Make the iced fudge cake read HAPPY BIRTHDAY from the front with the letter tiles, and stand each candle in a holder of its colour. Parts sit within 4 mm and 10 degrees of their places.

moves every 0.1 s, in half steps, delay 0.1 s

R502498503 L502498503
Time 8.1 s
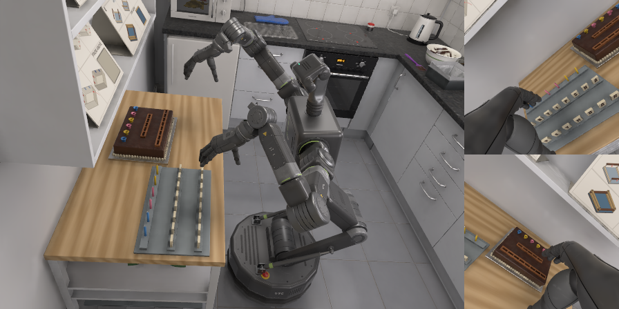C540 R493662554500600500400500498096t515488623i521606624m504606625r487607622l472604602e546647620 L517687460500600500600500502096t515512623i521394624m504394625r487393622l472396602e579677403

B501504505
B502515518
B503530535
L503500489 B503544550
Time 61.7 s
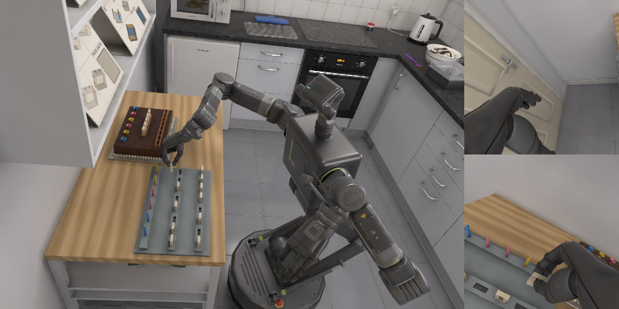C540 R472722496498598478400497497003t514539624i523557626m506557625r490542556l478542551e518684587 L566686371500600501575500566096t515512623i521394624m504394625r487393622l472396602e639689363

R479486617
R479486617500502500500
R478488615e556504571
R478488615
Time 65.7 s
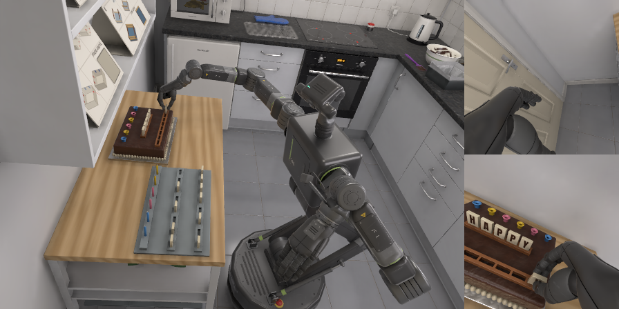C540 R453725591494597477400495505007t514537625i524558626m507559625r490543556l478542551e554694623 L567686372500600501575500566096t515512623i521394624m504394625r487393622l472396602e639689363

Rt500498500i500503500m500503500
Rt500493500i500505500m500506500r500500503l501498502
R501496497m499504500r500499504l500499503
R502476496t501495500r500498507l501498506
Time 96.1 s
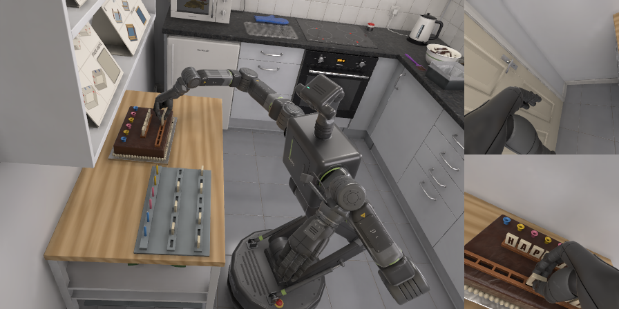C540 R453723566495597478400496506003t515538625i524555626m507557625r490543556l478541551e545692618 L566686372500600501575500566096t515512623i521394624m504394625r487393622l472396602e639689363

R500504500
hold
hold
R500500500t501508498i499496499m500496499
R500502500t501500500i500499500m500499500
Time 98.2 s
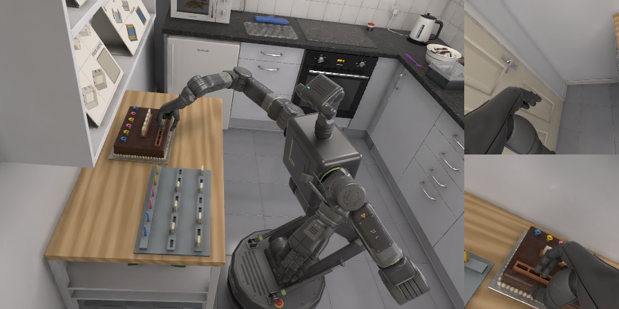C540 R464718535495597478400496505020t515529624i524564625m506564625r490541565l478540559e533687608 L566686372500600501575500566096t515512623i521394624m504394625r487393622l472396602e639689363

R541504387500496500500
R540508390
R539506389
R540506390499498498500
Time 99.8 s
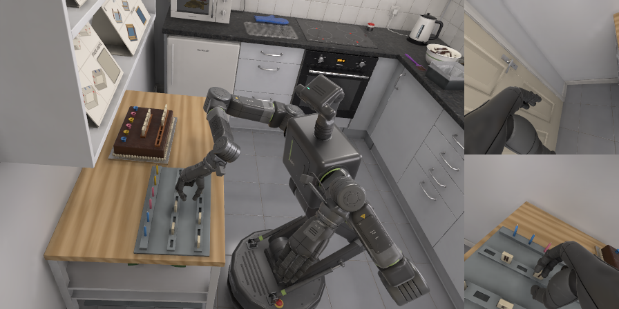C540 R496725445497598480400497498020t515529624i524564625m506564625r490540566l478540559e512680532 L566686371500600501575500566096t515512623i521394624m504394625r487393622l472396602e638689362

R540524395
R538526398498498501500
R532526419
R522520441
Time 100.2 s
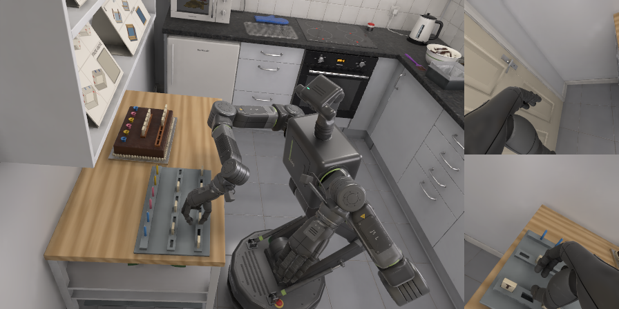C540 R503730424498598479400497497020t515529624i524564625m506564625r490540566l478540559e519683512 L566687371500600501575500566096t515512623i521394624m504394625r487393622l472396602e638689362

R513510471
hold
hold
hold
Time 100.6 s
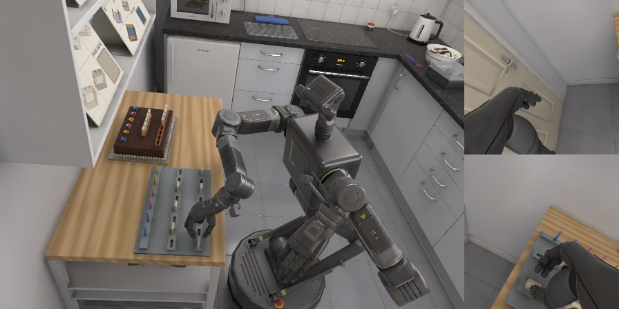C540 R505732418497598479400497497019t515529624i524564625m506564625r490540566l478540559e521684508 L566686371500600501575500566096t515512623i521394624m504394625r487393622l472396602e638689362

R501498502
R501506502
R501522502500498500500
R502534503t500505500i500496500m500495500e498526497
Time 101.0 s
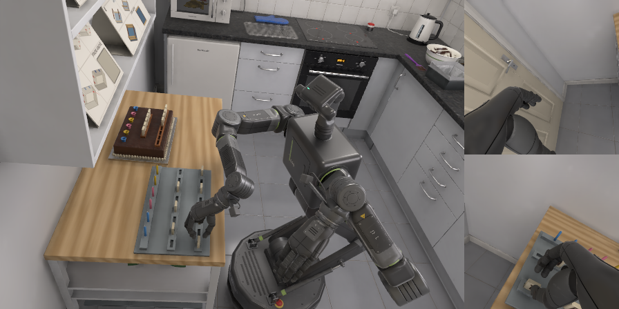C540 R505733418497598479400497497019t515529624i524564625m506564625r490540566l478540559e521685508 L566686371500600501575500566096t515512623i521394624m504394625r487393622l472396602e638689362

R499536503e498540497
R500526504t500505500i500496500m500495500e498540497
R499512503t500504500i500496500m500495500
R502502503t500504500i500496500m500495500
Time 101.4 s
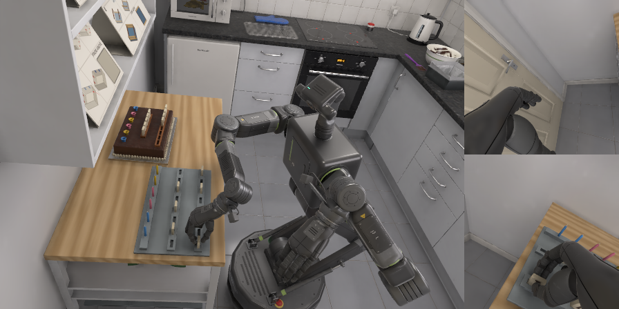C540 R505740418498598479400497496009t515535624i524560625m506558625r490540566l478540559e520691508 L566687371500600501575500566096t515512623i521394624m504394625r487393622l472396602e639689362

Rt500504500i500496500m500495500
Rt500499500i500495500m501500500
Rt500504499i500499500m500498499
R501486502t501510497i499498499m500496498r500501498l501500499
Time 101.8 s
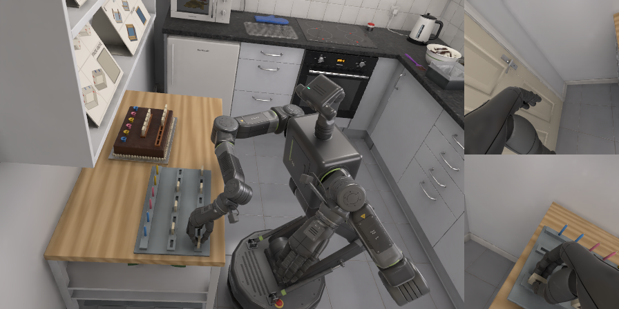C540 R505740418498598479400497496006t515535625i524556626m507556626r490540566l478540559e520691508 L566686371500600501575500566096t515512623i521394624m504394625r487393622l472396602e639689362

R501462502t501516495i499496498m499493497r500500497l501500497
R494448520i499494497m499493496r500500497
R483454556t501515495i499492497m499492496r500500497l501500498
R469470590r500500497l500500498
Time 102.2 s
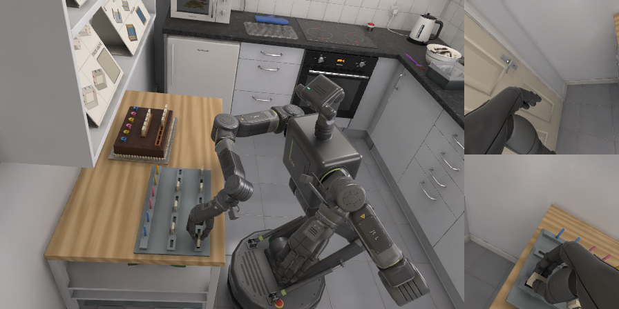C540 R504733420497598479400497497003t515537624i524556625m506555625r490540563l479540556e518687513 L567687371500600501575500566096t515512623i521394624m504394625r487393622l472396602e638689362

R462478609i498493498r500500497l500500498
R458480614r500500497l500500498
R458482614
R460482614502502499500r500501497l500501498
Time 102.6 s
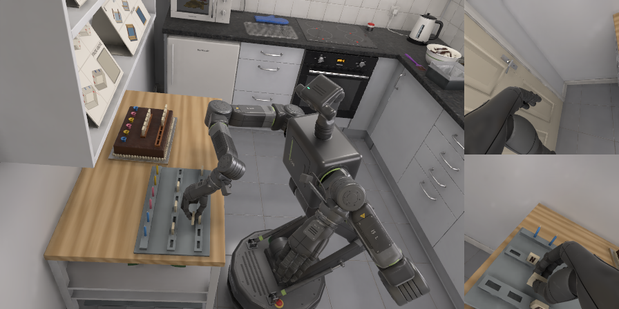C540 R497730438497598479400497497003t515537624i524556625m506555625r490540560l479540554e512685529 L566686372500600501575500566096t515512623i521394624m504394625r487393622l472396602e638689362

R462482613e490502608
R460482614
R459484615i499493497r499501499l500501499
R458482614500500500500
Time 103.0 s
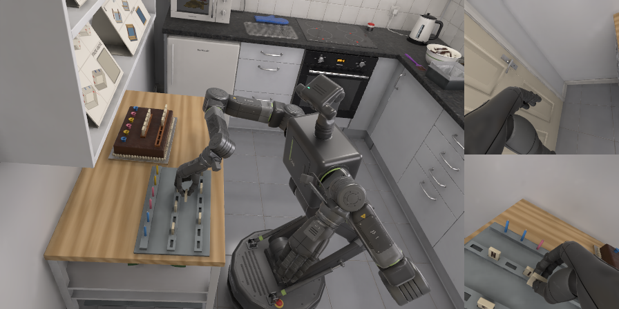C540 R488726464497598479400497497003t515538624i523556626m506555625r490541557l479541552e510685557 L566686371500600501575500566096t515512623i521394624m504394625r487393622l472396602e639689363

R458480614
R460482614r500501499
R460482614500502500500
R459482613
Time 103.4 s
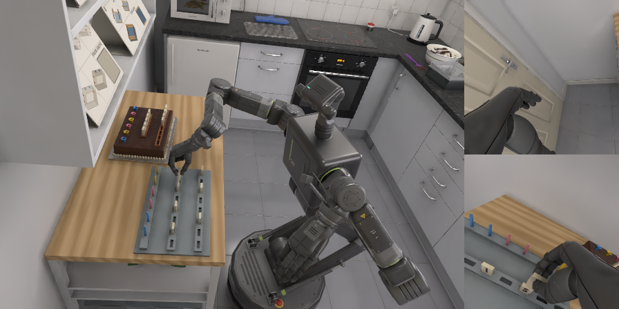C540 R479723486497598479400497497003t515537624i524556625m506555625r490542557l478542552e515686579 L566686371500600501575500566096t515512623i521394624m504394625r487393622l472396602e639689363

R459482615
R460482614
R459482615
R459482615
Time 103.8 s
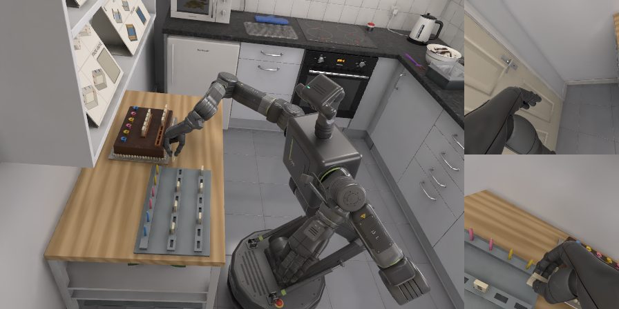C540 R471719509497598479400497498003t515538624i524556625m506555625r490542556l478542551e523688596 L566686371500600501575500566096t515512623i521394624m504394625r487393622l472396602e639689363

R459484613
R459484615500502500500
R458482614
R459482613
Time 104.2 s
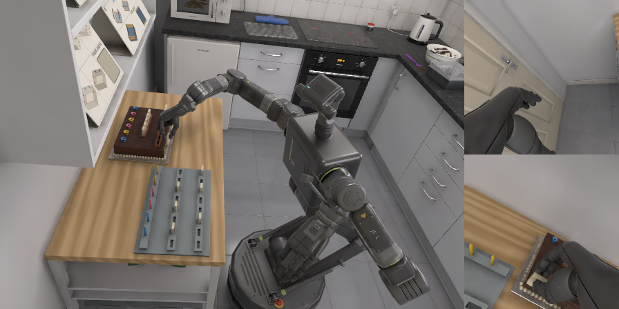C540 R462716531497598479400497499003t515538624i524556625m506555625r490542556l478542551e533689607 L566686372500600501575500566096t515512623i521394624m504394625r487393622l472396602e639689363

R459482613e535498533
R465484602
R471486582501502502500
R482490551
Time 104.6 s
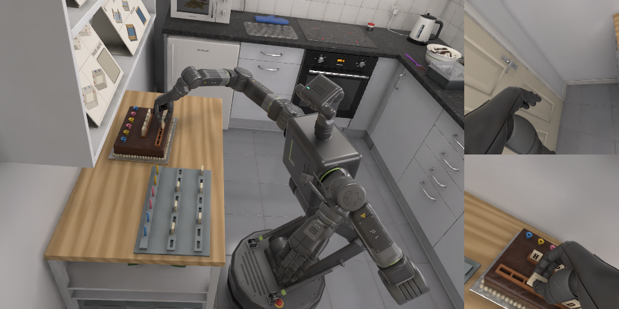C540 R454713553497598479400497499003t515538624i524556625m506555625r490542556l478542551e539690613 L566686372500600501575500566096t515512623i521394624m504394625r487393622l472396602e639690362

R492496521
hold
hold
hold
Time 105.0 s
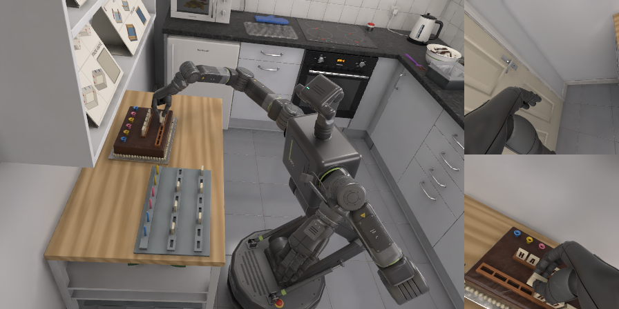C540 R452713557496598479400496500003t515538624i524556625m506555625r490542556l478542551e539690613 L566686372500600501575500566096t515512623i521394624m504394625r487393622l472396602e639690362

R502516499499496498500
R502534499499492498500
R501546502
R500546500
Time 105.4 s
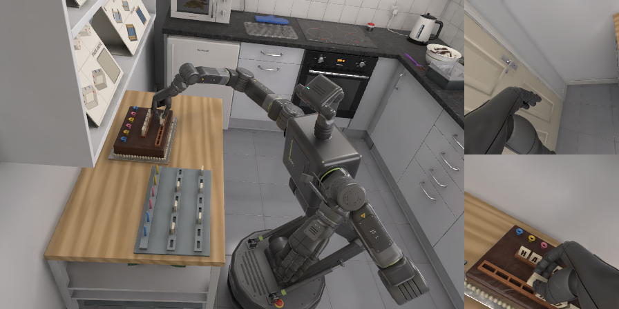C540 R452716557498598479400497497003t515538624i524556625m506555625r490542556l478542551e539691613 L567686372500600501575500566096t515512623i521394624m504394625r487393622l472396602e639690362

R500536500498500501500
R502526499
R503512501
hold
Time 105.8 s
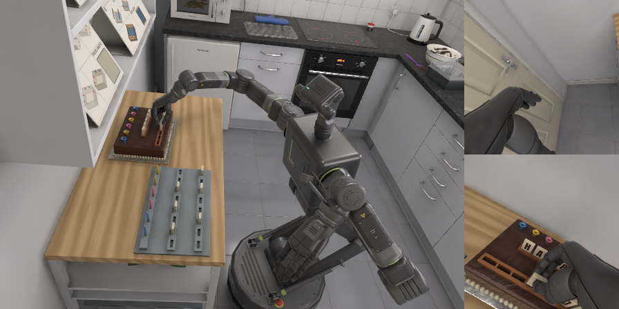C540 R453724557498598478400497496003t515537624i524556625m506555625r490542556l478542551e541693615 L567686372500600501575500566096t515512623i521394624m504394625r487393622l472396602e639690362

hold
hold
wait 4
R501500502t500507498i499496499m500497499
R501502502t499500500i500499500m500499500
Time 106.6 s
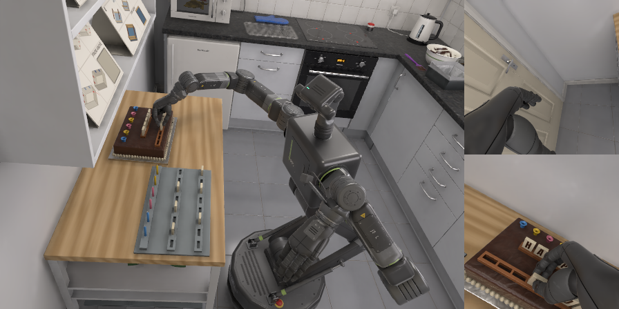C540 R453724557498598478400497496003t515537624i524556625m506555625r490542556l478542551e541693615 L566686372500600501575500566096t515512623i521394624m504394625r487393622l472396602e639690362

Rt500499500i500501500m500501500
R500502500t500499500i500502500m500502500
Rt500499500i500503500
Rt500498500i500503500m500503500
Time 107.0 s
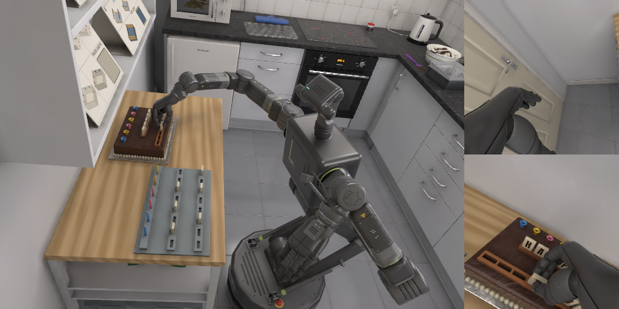C540 R452725557498598478400497496008t515535625i524558625m506557626r490542556l478542551e541693615 L566686372500600501575500566096t515512623i521394624m504394625r487393622l472396602e639690362

Rt500494500i500506500m500507500r500500503l500499502
R501494502r500499504l501497503
R503474498r500497504l501498505
R507454493r500499505
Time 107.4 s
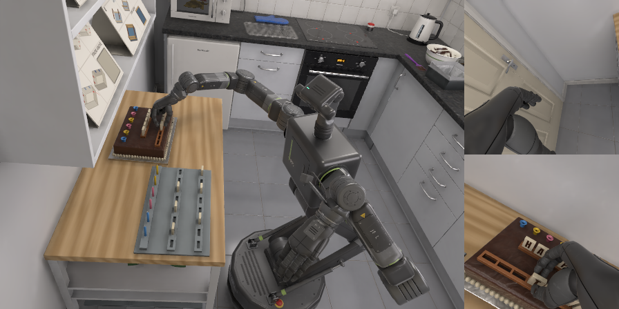C540 R452725557498598478400497496019t515530625i524564625m506564626r490541560l479539554e541693615 L566686372500600501575500566096t515512623i521394624m504394625r487393622l472396602e639690362

R526448474r500500504
R544462454r500501503l500500502
R565482434r500500502l500500502
R578504421r500500502e499494498
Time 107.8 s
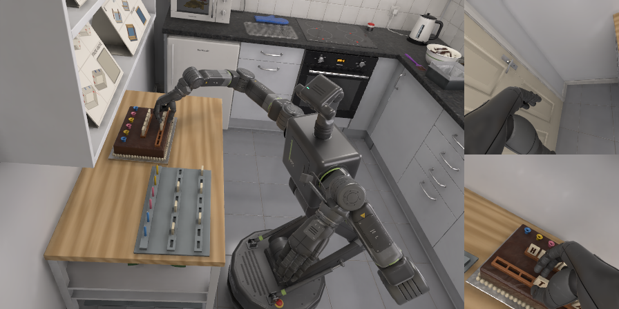C540 R458716551498598478400497496020t515529625i524564625m506564626r490541564l479539558e540691614 L566686372500600501575500566096t515512623i521394624m504394625r487393622l472396602e639690362

R582514416l500500502e494494494
R581516414e488492489 Le503498501
R580520417502500499500
R582524416
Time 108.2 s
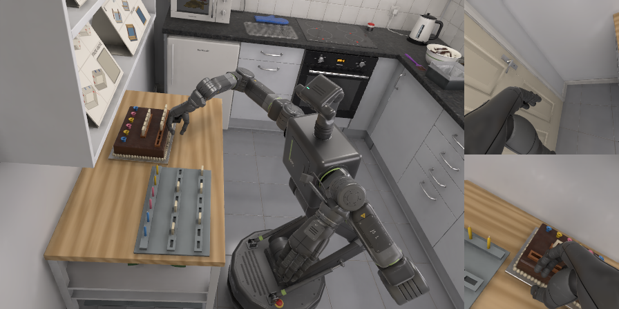C540 R477719532497598479400496496020t515529625i524564625m506564626r490540566l478539560e539690613 L567686372500600501575500566096t515512623i521394624m504394625r487393622l472396602e639689363

R582532416
R579534418
R577538419
R573538424e450498446
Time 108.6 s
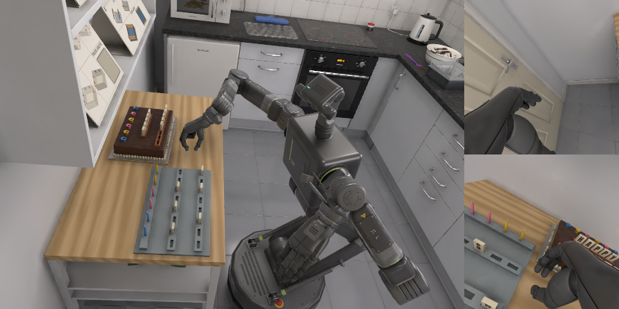C540 R491725517497598479400496496020t515529625i524564625m506564626r490540566l478539560e533690607 L567686372500600501575500566096t515512623i521394624m504394625r487393622l472396602e639689363

R559532440
R543524459
R522512479
hold
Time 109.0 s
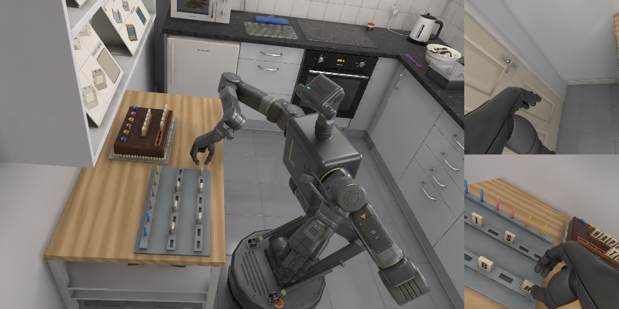C540 R502732506497598479400497496020t515529625i524564625m506564626r490540566l478539560e523691596 L567686371500600501575500566096t515512623i521394624m504394625r487393622l472396602e639689363

hold
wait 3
R499500503
hold
hold
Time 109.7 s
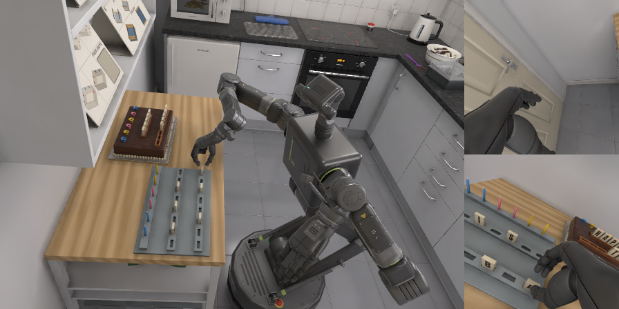C540 R502732506498598479400497496020t515529625i524564625m506564626r490540566l478539560e523691596 L567686371500600501575500566096t515512623i521394624m504394625r487393622l472396602e639689363

hold
R501516502
R500532500t500504500i500497500m500496500
R501542502500502500500t500507500i500495500m500494500
R501534502i500495500m500494500
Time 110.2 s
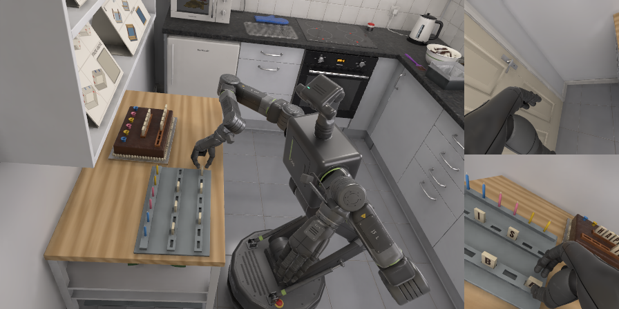C540 R502737506498598479400497497014t515533625i524562626m506561626r490540566l478539560e523693596 L567686371500600501575500566096t515512623i521394624m504394625r487393622l472396602e639689363

R501522502t500506500i500494500m500494500
Rt500506500i500494500m500494500
Ri500494500
Rt500505498i499498499m500497498
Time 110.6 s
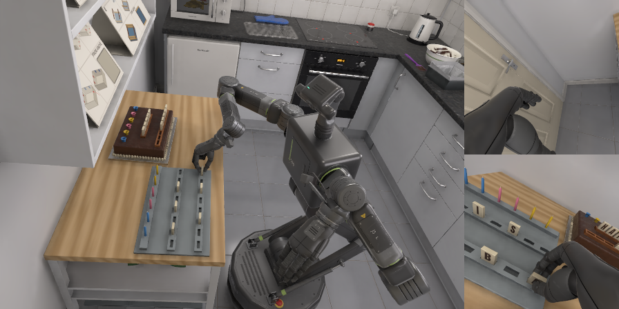C540 R502740506497598479400497497005t515536626i524556626m506556627r490540566l478539560e523695596 L567686371500600501575500566096t515512623i521394624m504394625r487393622l472396602e639689363

Rt501511496i499497498m500496497r500500498l501500498
R500496500t502517493i498495497m500494496r500500497
R500478500i499493497m500493496l501500497
R496458505r500500497l501500497
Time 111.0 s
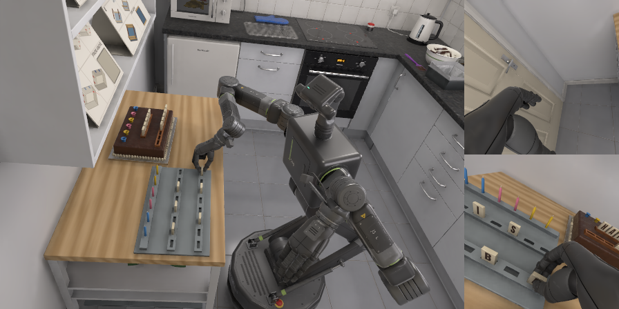C540 R502739506498598479400497497003t515539624i524557625m507556626r490540563l479539558e523694596 L566686371500600501575500566096t515512623i521394624m504394625r487393622l472396602e639689363

R479450523t501514495m499492496r500500497
R457452541r500500497l500500498
R437460558r500500497l500500498
R425464568
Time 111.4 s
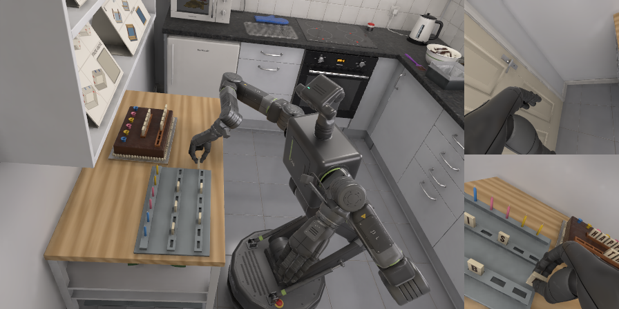C540 R495730512498598479400497497003t515538624i524556625m506556625r490540560l479539555e528691602 L567686371500600501575500566096t515512623i521394624m504394625r487393622l472396602e639689363

R419466574500502500500r500501497l500501498
R420468571e534494535
R420466571e529492527 Le501498502
R420466571499502503500r499501499l500501499
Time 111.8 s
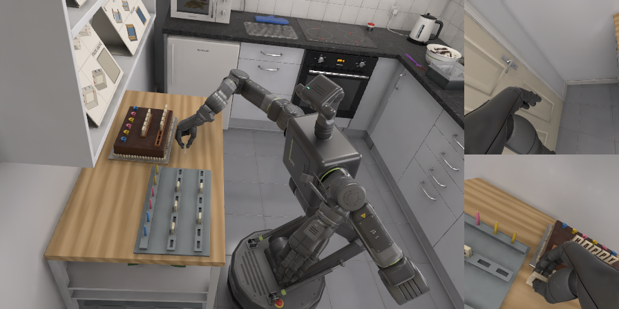C540 R479723526498598479400497498003t515538624i524556625m506556625r490541557l479540553e535690609 L567686372500600501575500566096t515512623i521394624m504394625r487393622l472396602e639690362

R420466571
R422470572500502500500
R423468569500502500500r500501499l500501499
R424468567
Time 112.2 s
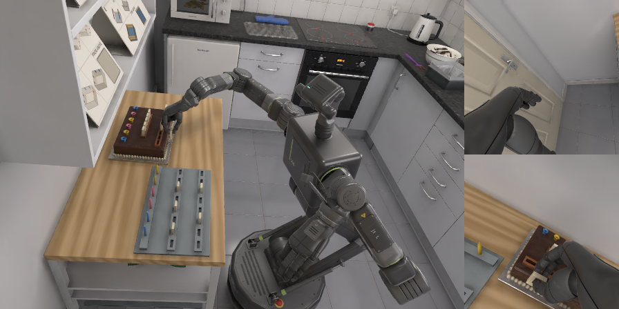C540 R462717540497598479400497499003t515538624i524556625m506556625r490542557l478541552e537690611 L567686372500600501575500566096t515512623i521394624m504394625r487393622l472396602e639689363

R438474553
R458480538
R479488520
R494494509
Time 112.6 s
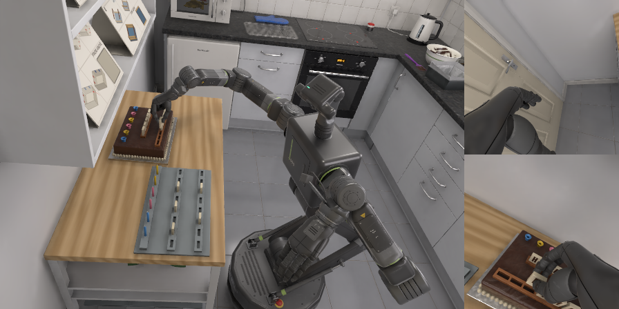C540 R453713548497598479400497499003t515538624i524556625m506556625r490542556l478542551e535689610 L566686372500600501575500566096t515512623i521394624m504394625r487393622l472396602e639689363

hold
hold
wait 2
R502500499
hold
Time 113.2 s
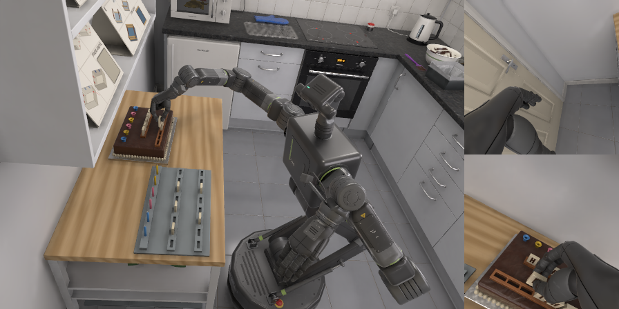C540 R453713549497598479400496499003t515538624i524556625m506556625r490542556l478542551e535689610 L566686372500600501575500566096t515512623i521394624m504394625r487393622l472396602e639689363

R502498499
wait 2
R503516501499500503500
R506534501500500504500
R505546504
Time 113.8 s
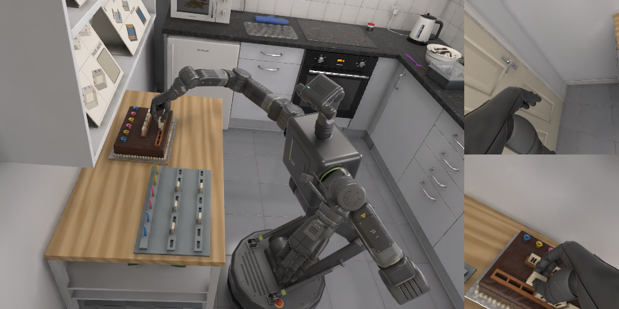C540 R453716549495598479400495499003t515538624i524556625m506556625r490542556l478542551e536691611 L566686372500600501575500566096t515512623i521394624m504394625r487393622l472396602e639689363

R502544503
R501536502
R500524500
R500510500
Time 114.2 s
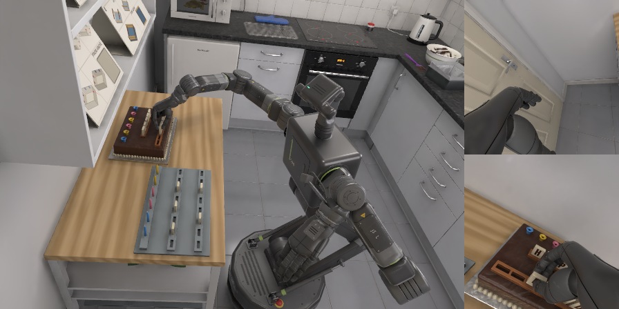C540 R453723549495598479400495499003t515538624i524556625m506556625r490542556l478542551e537693612 L566686372500600501575500566096t515512623i521394624m504394625r487393622l472396602e639689363

hold
hold
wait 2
R503502501t502511497i498494498m500494498
R501504502t500504499i499498499m500498499
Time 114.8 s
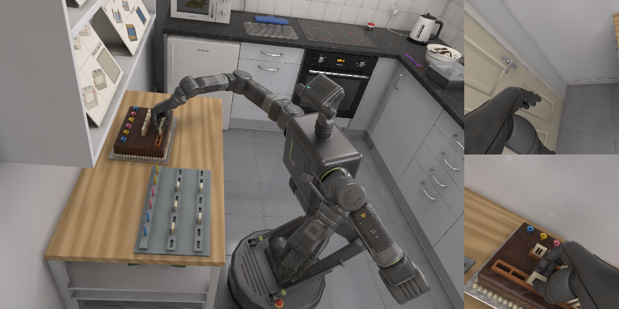C540 R453724549495598479400495499003t515538624i524556625m506556625r490542556l478542551e538693612 L566686372500600501575500566096t515512623i521394624m504394625r487393622l472396602e639689363

R500504500t500499500i500501500m500501500
R500502500i501502500m500501500
Rt500499500i500502500m500502500
Rt500498500i500502500m500502500
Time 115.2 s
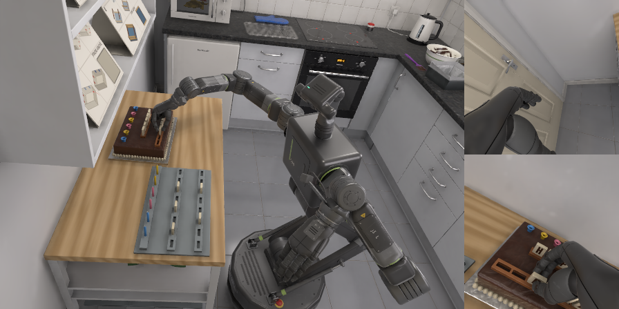C540 R453726549495598479400495499007t515536625i524559625m506558626r490542556l478542551e538693612 L566686372500600501575500566096t515512623i521394624m504394625r487393622l472396602e639689363

Rt500494500i500505500m500506500r500499501l500499501
R502494499t500493500i500505500r500497503l500500503
R502474496t500495500r500498506l500499504e499484498
R505454485e494482494
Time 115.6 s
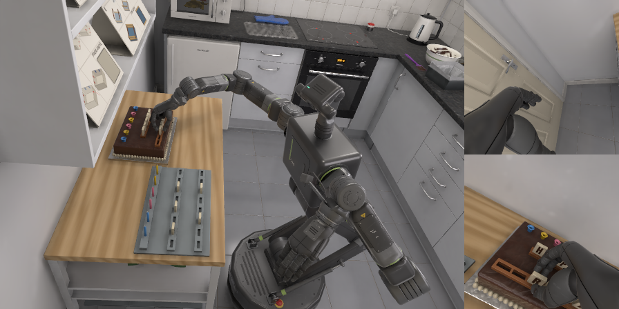C540 R453725549495598479400495499018t515530625i524563625m506563626r490540558l478541553e538693612 L566686372500600501575500566096t515512623i521394624m504394625r487393622l472396602e639689363

R512454459r500500503l501498505e483484485
R522472430r500500502l501498503e471488473
R528490405r500500502l501499503
R532504393r500500502
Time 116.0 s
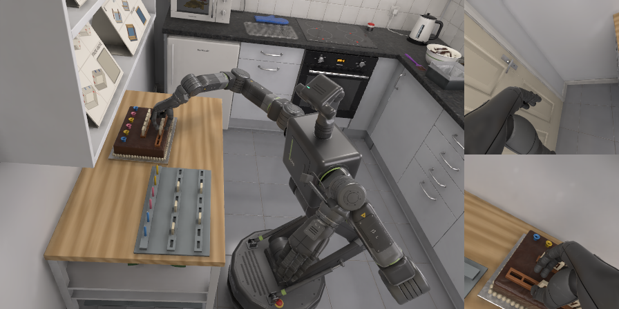C540 R456718539495598479400495499020t515529625i524564625m506564626r490540563l478539558e534690609 L567686372500600501575500566096t515512623i521394624m504394625r487393622l472396602e639689363

R534510389499498498500r500500502
R534510389r500500502l500500501
R535510386
R535512386e453488428
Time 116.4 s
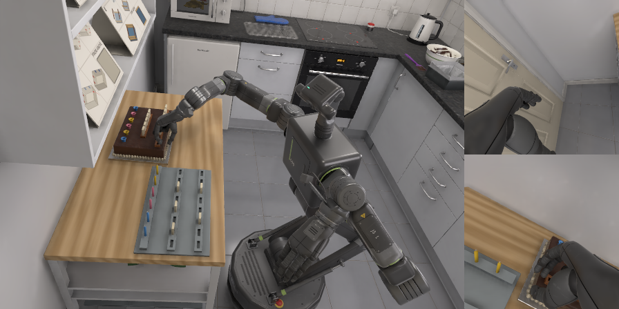C540 R464720514496598479400495499020t515529625i524564625m506564626r490540566l479539559e523689596 L566686372500600501575500566096t515512623i521394624m504394625r487393622l472396602e639689363

R534512389
R534510389
R534512389499498498500
R534514389
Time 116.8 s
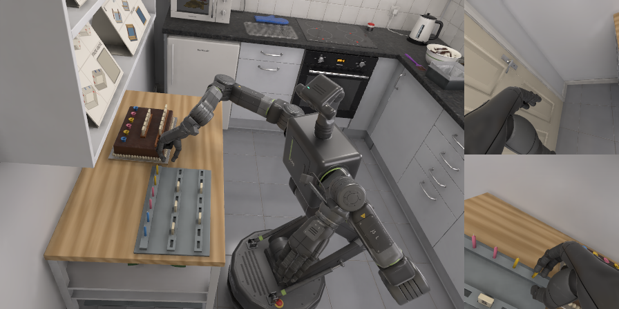C540 R470722494496598479400495498020t515529625i524564625m506564626r490540566l478539560e517687584 L566686371500600501575500566096t515512623i521394624m504394625r487393622l472396602e639689363

R534518389
R534520392
R533526394500498500500
R532528400
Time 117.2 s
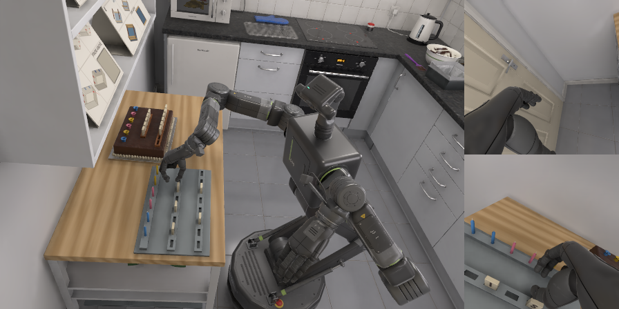C540 R477727468497598479400496497020t515529625i524564625m506564626r490540566l478539560e510687559 L566687371500600501575500566096t515512623i521394624m504394625r487393622l472396602e639689363

R528528416
R521522440
R511512472
R505502492
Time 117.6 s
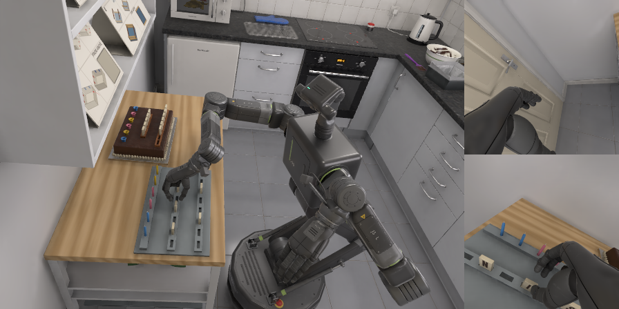C540 R482732455497598479400496497020t515529625i524564625m506564626r490540566l478539560e509689546 L566687371500600501575500566096t515512623i521394624m504394625r487393622l472396602e639689363

hold
hold
hold
hold
hold
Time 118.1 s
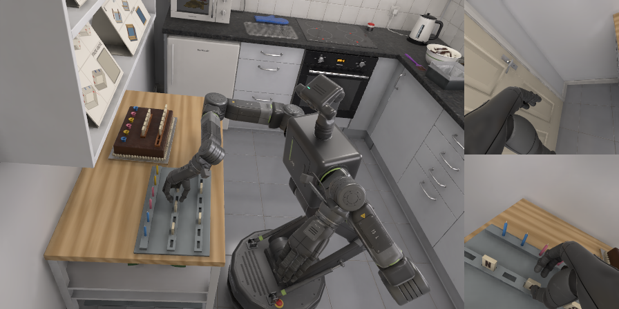C540 R482732455497598479400496497020t515529625i524564625m506564626r490540566l478539560e509689546 L566686371500600501575500566096t515512623i521394624m504394625r487393622l472396602e639689363

R500496504
hold
hold
hold
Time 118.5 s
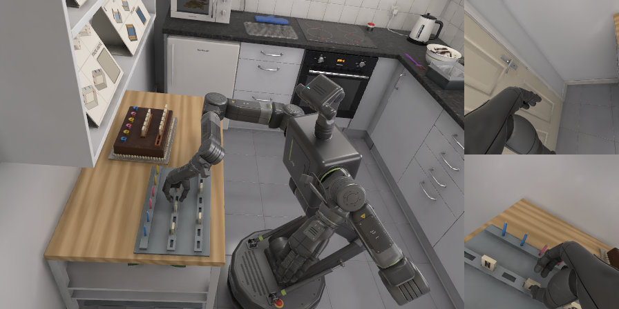C540 R482732455497598479400496497020t515529625i524564625m506564626r490540566l478539560e509689546 L566686371500600501575500566096t515512623i521394624m504394625r487393622l472396602e639689363

R501512502
R501528502502500499500t500504499i499497500m500496499
R501538502t500506499i499495500m500494499
R501534502t500506500i500495500m500494500
R501520502i500495500m500495500
